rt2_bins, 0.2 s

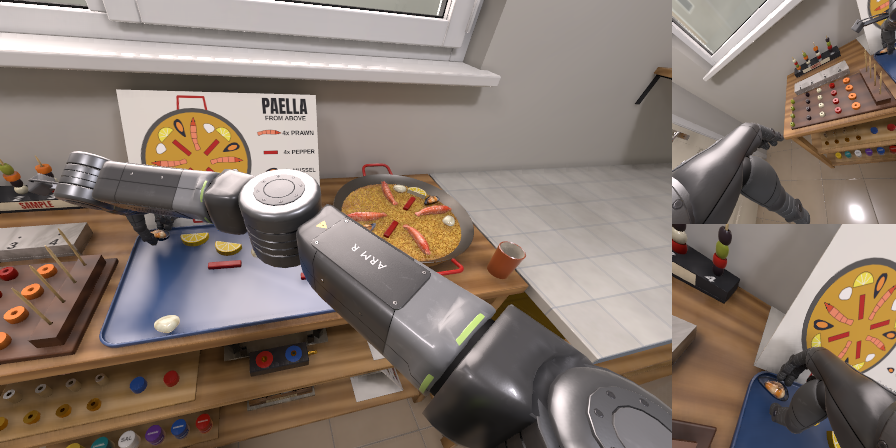R 717 -71 27, 0 -1 -100, 77 -63 0, 32, tips 15 23 124, 24 71 125, 6 70 125, -10 40 66, -21 39 60. L 444 401 240, 0 0 -100, -100 0 0, 96, tips 15 12 123, 21 -106 124, 4 -106 125, -13 -107 122, -28 -104 102. Base. Head -39 34. Camera 141 -53 481, 56 -52 -65, -62 -78 10

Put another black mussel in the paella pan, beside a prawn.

0 123 130 128 128 128 128 168 128 128 128 128 128 128 128 129 128 128 128 128 128 128 128 128 128 128 128 128 128 0 128 128 128 128 128 128 128 128 128 128 128 128 128 128 128 128 128 128 128 128
